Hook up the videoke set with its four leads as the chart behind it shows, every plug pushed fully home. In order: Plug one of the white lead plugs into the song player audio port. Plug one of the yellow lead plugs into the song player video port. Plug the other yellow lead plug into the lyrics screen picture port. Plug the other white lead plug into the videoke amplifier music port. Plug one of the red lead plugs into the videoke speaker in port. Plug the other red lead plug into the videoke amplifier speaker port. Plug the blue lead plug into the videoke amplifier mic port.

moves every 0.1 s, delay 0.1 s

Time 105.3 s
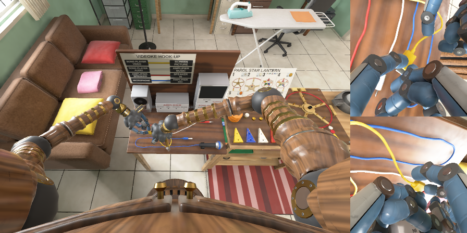C560 R470734345461591512419459542000t500521645i520500678m500476606r480500679e591624335 L455736356558576472569435467000t500479646i511497680m500524606r489496680e370639291 E500560

Rt500507492
Rt500507492
R498502503t500507493
R494507511
R491510514499499501500
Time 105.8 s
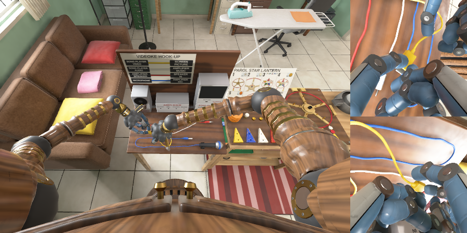C560 R469735347461591512419459542000t500521647i520500678m500476606r480500679e589624336 L455736357558576472569435467000t500479647i511497680m500524606r489496680e370639291 E500560

R491509513t500507489
R492507509
R492505504
R495502502t500507491
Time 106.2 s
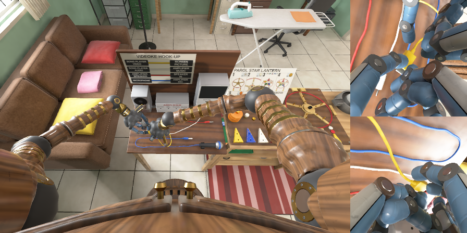C560 R466739352460591511419459541000t500521646i520500678m500476606r480500679e585624337 L455736357558576472569435467000t500479646i511497680m500524606r489496680e371639291 E500560

R498500500
Rt500507492
Rt500507492
Rt500507492
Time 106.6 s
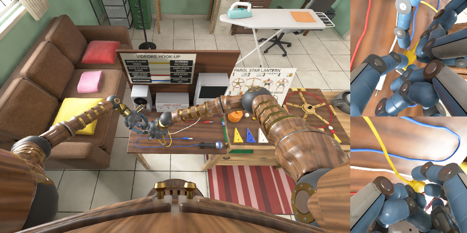C560 R464740352460591511419459541000t500521647i520500678m500475606r480500679e583625337 L455736357558576472569435467000t500479647i511497680m500524606r489496680e370639291 E500560

Rt500507492i492500499r508500499
hold
Rt500507489i492500499r508500499
Ri494500500m500498506r507500500
Rr508500499
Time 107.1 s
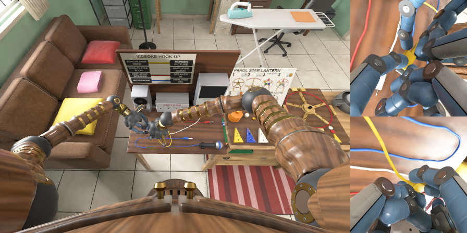C560 R464740352460591511419459541000t500521646i512500678m500476606r487500678e583625337 L455736357558576472569435467000t500479646i511497680m500524606r489496680e370639291 E500560

Ri493500499r508500498
Ri492500498r509500497
Rt500507492i491501498r509500497
Rt500507493i491501497r510500496
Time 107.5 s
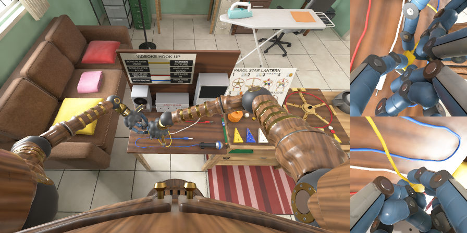C560 R464740352460591511419459541000t500521646i511500680m500475606r489500680e583625337 L455736357558576472569436467000t500479647i511496680m500524606r489496680e370639291 E500560

Rt500507493i490501494r510501493
Ri495501496r505501496
hold
hold
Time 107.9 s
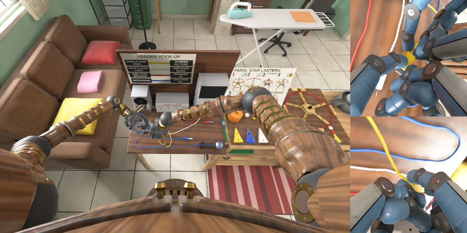C560 R464740352460591511419459541000t500521647i510500680m500476606r489500680e583625337 L455736357558576472569436467000t500479646i511496680m500524606r489496680e370639291 E500560

hold
hold
hold
R500499499
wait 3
Rt500507489i508500501r497500500
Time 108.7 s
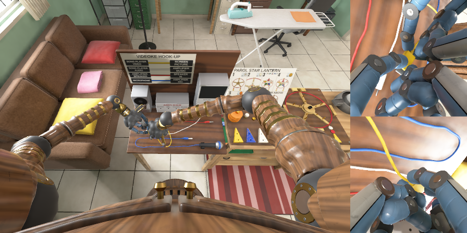C560 R464740352460591511419459541000t500521647i510500680m500476606r489500680e583625337 L455736357558576472569436467000t500479646i511496680m500524606r489496680e370639291 E500560

Rr494500500
Ri508500501r492500501
Rr492501501
Ri499500500r497501501
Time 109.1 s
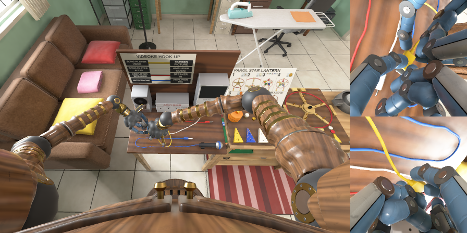C560 R464740352460591511419459541000t500521646i518500681m500476606r482500680e583625337 L455736357558576472569435467000t500479647i511497680m500524606r489496680e370639291 E500560

Rt500507492i498500499r501500500
Rt500507493r503500499
Rt500507493i500500499
Rr501500499
Rt500507489r500500499
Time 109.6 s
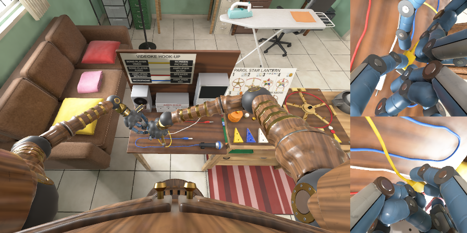C560 R464740352460591511419459541000t500521646i517500679m500476606r483500679e583625337 L455736357558576472569435467000t500479646i511497680m500524606r489496680e370639291 E500560

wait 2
R501500498t500507491
R501502498
Rt500507492i500500499
Rt500507493
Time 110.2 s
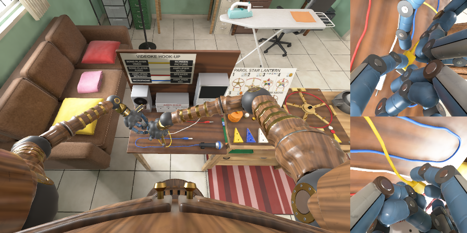C560 R464741352460591511419459541000t500521647i517500679m500475605r483500679e583626337 L455736357558576472569435467000t500479647i511497680m500524606r489496680e370639291 E500560

Rt500507493
Rt500507492
Rt500507489i492500499r508500499
hold
Ri492500499
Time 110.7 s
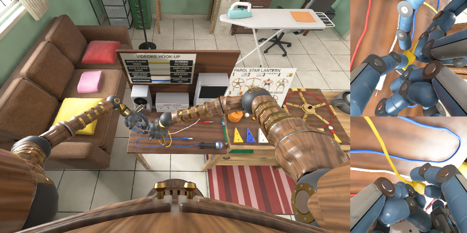C560 R464741352460591511419459541000t500521647i516500679m500476606r484500679e583626337 L455736357558576472569435467000t500479646i511497680m500524606r489496680e370639291 E500560

Ri497500501r507500499
Rr508501498
Rt500507492i496501500r509501498
Rt500507493i495501499r510501496
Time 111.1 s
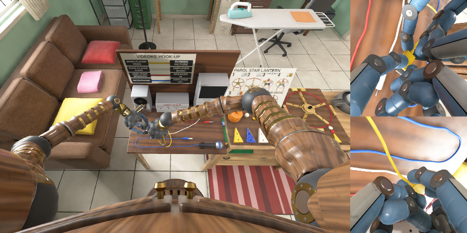C560 R464740352460591511419459541000t500521646i512500680m500475605r489500680e583626337 L455736357558576472569436467000t500479647i511497680m500524606r489496680e370639291 E500560

Rt500507493i493501497r510501494
Ri491501495r504502497
Rt500507489i495501496r498502499
hold
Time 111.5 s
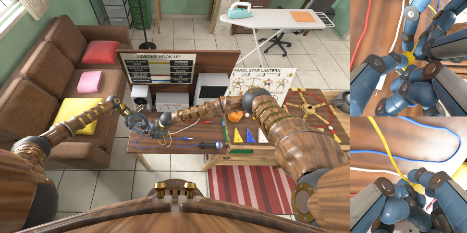C560 R464741352460591511419459541000t500521647i510500680m500476606r489500681e583626337 L455736357558576472569436467000t500479646i511497680m500524606r489496680e370639291 E500560

hold
Ri500499499r505499497
Rr508499495 Li507500500r494500500
Rt500507492i499499499r510499494 Lt500493492i508500501r492500501
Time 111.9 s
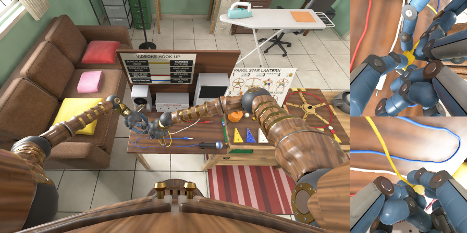C560 R464741352460591511419459541000t500521646i511500679m500476605r488500680e583626337 L455736357558576472569435467000t500479647i511497680m500524606r489496680e370639291 E500560

Rt500507493r511500494 Lt500493492i508499501
Rt500507493i495500498r511500494 Li507500501r493501501
Ri493501497r510501495 Lt500493489i502502500r498502500
Li500503499r499503499
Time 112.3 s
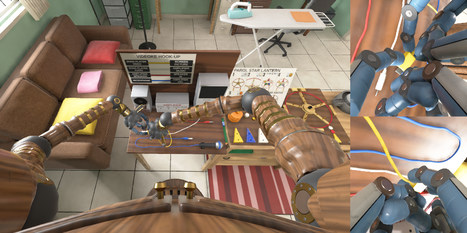C560 R464741352460591511419459541000t500521647i513499680m500476606r491500678e583626337 L455736357558576472569435467000t500479647i519496680m500524606r481496681e370639291 E500560

Lr500503499
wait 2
Lt500493492i501501500
hold
Lt500493493
hold
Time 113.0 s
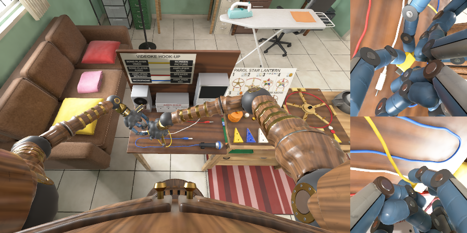C560 R464741352460591511419459541000t500521648i513500680m500476606r492500678e583626337 L455736357558576472569435467000t500479647i520500679m500524606r481500679e370639291 E500560

L499497500
L488486505501501501500t500493489
R501499500500501500500 L478476509502502503500
R503496504499508500500e502502498 L482477507504505507500
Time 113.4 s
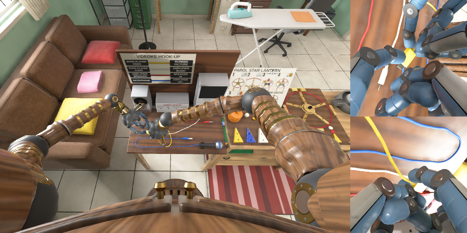C560 R464741352460591511419459542000t500521647i513500680m500476606r492500678e582626337 L449730359556578472570438465000t500479646i520500679m500524606r481500679e367635291 E500560

R505494509498515500500 L494483502506508511500
R507493510497517501500 L501487499507509513500
R508493511497517501500 L502487498508510514500t500493492e494476521
R508493511497518501500 L502488497508510514500e495476521
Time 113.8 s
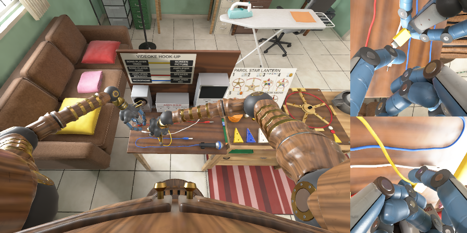C560 R466738357462591516430461560000t500521648i513500680m500476606r492500678e586629334 L447725360540588475574453452000t500479646i520500679m500524606r481500679e364628296 E500560

R508494510498518501500 L501488497509510513500t500493493e497479518
R516494510498517501500 L501489497510510512500e499481516
R527493509499517501500 L501489497510510512500
R538494507500515501500e530506483 L503490496510510511500t500493489
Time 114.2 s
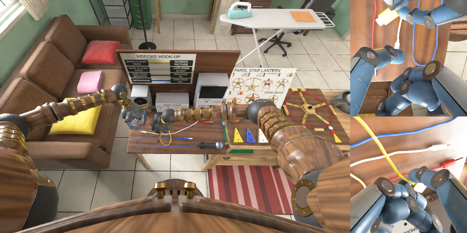C560 R472736362466592522449463578000t500521647i513500680m500476606r492500678e590634329 L446721359519597484572475436000t500479647i520500679m500524606r481500679e361618303 E500560

R544496503500513501500e535503483 L504490497510510510500
R547497503500511500500e535500483 L508492498509512509500
R547497502500509500500e534498483 L512494499509514508500
R547497503500509500500e533496482 L517497501507516506500
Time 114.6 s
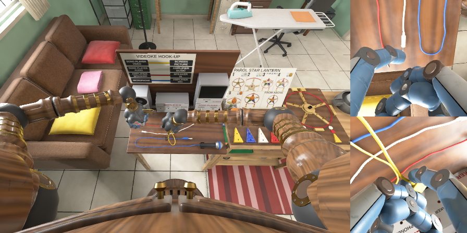C560 R493733365470591528467462586000t500521648i513500680m500476606r492501678e609635318 L448717359501600499559498420000t500479646i520500679m500524606r481500679e363611311 E500560

R546497502500509500500e532495482 L521499502505517504500t500493492
R546497502500509499500 L524501502505517503500
R547497502500509499500 L525502503505517502500t500493493
R547498502500508500500 L525501503504518501500e519496520
